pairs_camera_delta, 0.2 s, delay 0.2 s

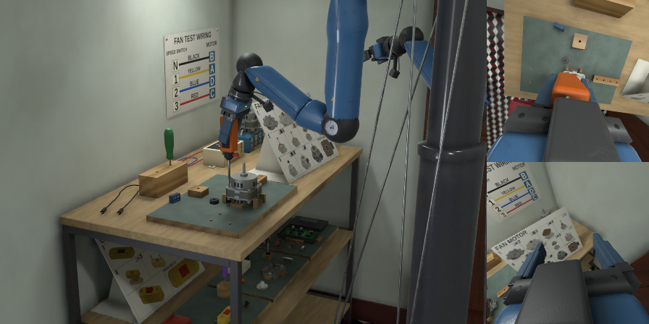R 425 -347 2231, -43 17 89, 88 -13 46, 94. L -46 -76 1927, -28 87 40, 43 -26 87, 46. Base. Camera 713, 0 -96 -29

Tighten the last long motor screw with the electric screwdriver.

R: position x=-2 y=+0 z=+1 rotation rx=+0.0 ry=+0.0 rz=-0.1 | L: position x=+0 y=+7 z=+2 rotation rx=-0.3 ry=+0.2 rz=-0.4 grip=-10 | base forward=+0 left=+0 turn_left=+0.0
